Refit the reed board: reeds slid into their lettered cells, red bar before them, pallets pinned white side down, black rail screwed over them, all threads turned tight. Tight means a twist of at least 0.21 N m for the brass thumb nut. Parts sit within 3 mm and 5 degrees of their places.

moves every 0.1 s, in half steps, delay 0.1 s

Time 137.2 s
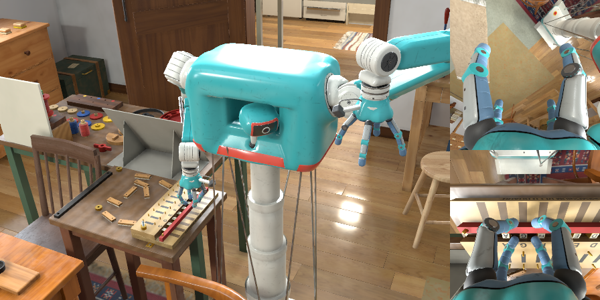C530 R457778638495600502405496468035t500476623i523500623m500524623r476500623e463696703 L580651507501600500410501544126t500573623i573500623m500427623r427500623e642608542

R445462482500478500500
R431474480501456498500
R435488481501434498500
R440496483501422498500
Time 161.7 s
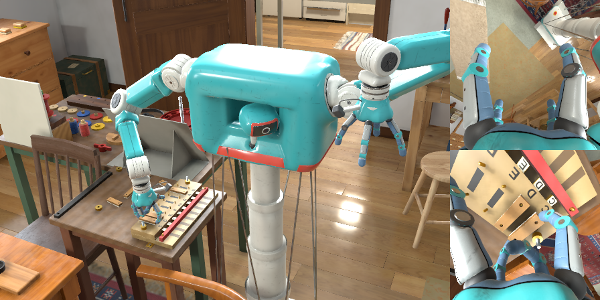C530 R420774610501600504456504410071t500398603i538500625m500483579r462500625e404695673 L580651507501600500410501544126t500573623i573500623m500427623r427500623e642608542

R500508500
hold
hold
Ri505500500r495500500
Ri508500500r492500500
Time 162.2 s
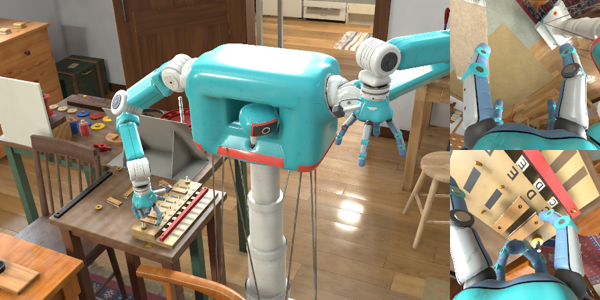C530 R420776610501600504456504410071t500398603i538500625m500483579r462500625e404695673 L580651507501600500410501544126t500573623i573500623m500427623r427500623e642608542

Ri510500500r490500500
Ri506500500r494500500
Ri500500499r500500499
Ri497500498r503500498
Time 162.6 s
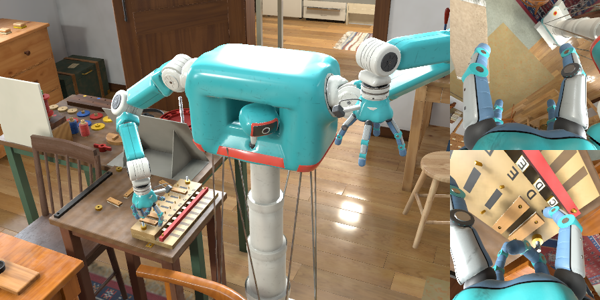C530 R420776610501600504456504410071t500398603i546500625m500483579r453500625e404695673 L580651507501600500410501544126t500573623i573500623m500427623r427500623e642608542

hold
Ri498500499r502500499
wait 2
R497480503
R492458510
R476456525
R458466547500502500500
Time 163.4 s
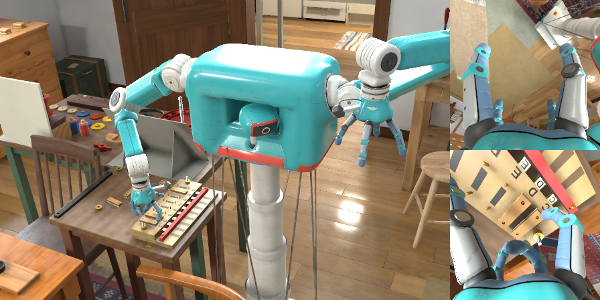C530 R420772610501600504456504410071t500398603i543500624m500483579r457500623e402692674 L580651507501600500410501544126t500573623i573500623m500427623r427500623e642608542

R440482568503506499500
R426496582506508496500
R420502588506510496500e491412526
R417504589508512496500
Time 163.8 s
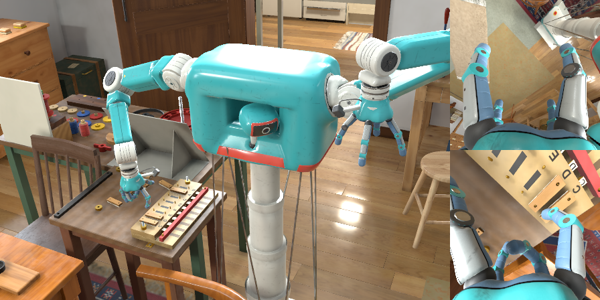C530 R409766622502600505454505412071t500398603i543500624m500483579r457500623e398674681 L580651507501600500410501544126t500573623i573500623m500427623r427500623e642608542

R417504589508512494500
R418504588506510496500
R424508581506510496500
R435516570506510496500
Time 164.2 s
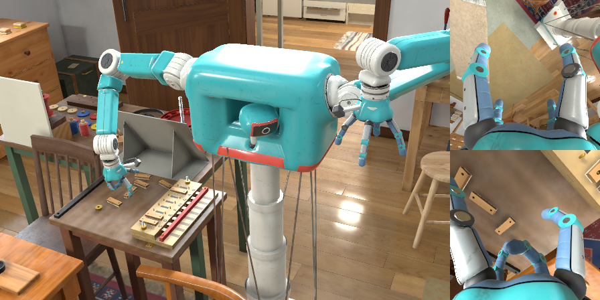C530 R389766644507599510446513417071t500398603i543500624m500483579r457500623e397659684 L580651507501600500410501544126t500573623i573500623m500427623r427500623e642608542

R453540549505506498500
R474564531503504499500
R489564513
R499550504
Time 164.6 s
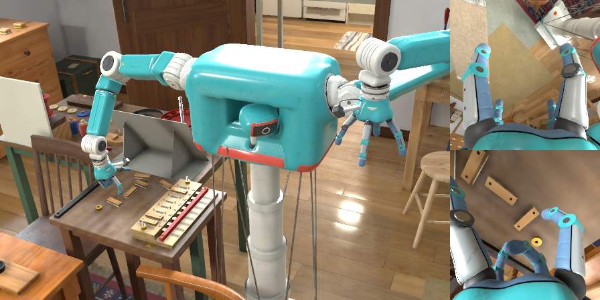C530 R379772655510599513442516420071t500398603i543500624m500483579r457500623e399665685 L580651507501600500410501544126t500573623i573500623m500427623r427500623e642608542

R503528499502500501500
hold
hold
hold
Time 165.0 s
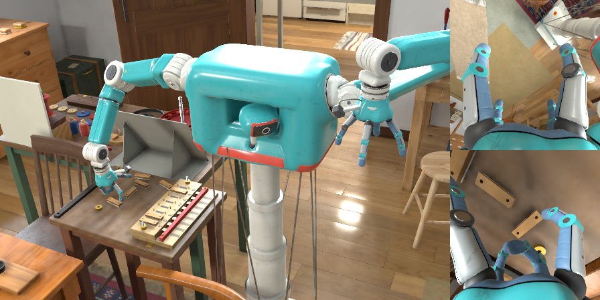C530 R379780656510599514442517420071t500398603i543500624m500483579r457500623e400672684 L580651507501600500410501544126t500573623i573500623m500427623r427500623e642608542

R500514500
R500528500
R501530498501498498500
R501526498
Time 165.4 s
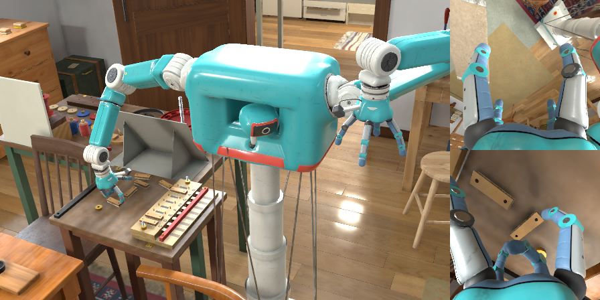C530 R379783656510599514442517420071t500398603i543500624m500483579r457500623e401674684 L580651507501600500410501544126t500573623i573500623m500427623r427500623e642608542

R500516500500500500500
hold
R500502500
hold
Ri492500500r508500500
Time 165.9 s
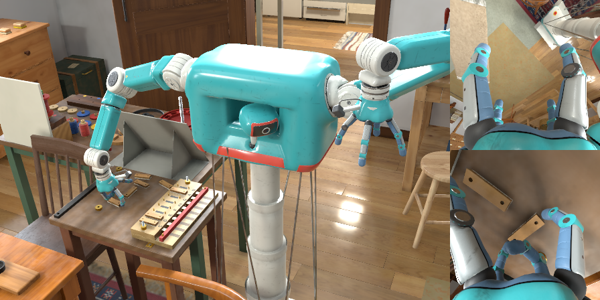C530 R379786655510598514442517420071t500398603i543500624m500483579r457500623e401678683 L580651507501600500410501544126t500573623i573500623m500427623r427500623e642608542

Ri486500500r514500500
Ri486500500
Ri486500499r514500499
Ri484500497r515500498
hold
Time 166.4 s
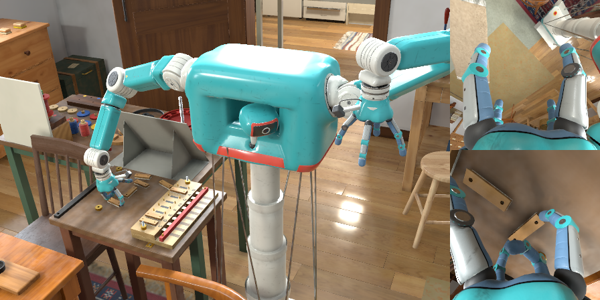C530 R379786655510598514442517420071t500398603i538500625m500483579r462500625e401678683 L580651507501600500410501544126t500573623i573500623m500427623r427500623e642608542

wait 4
R503484499
R511464493
R530450481500498500500
R554448468500494500500
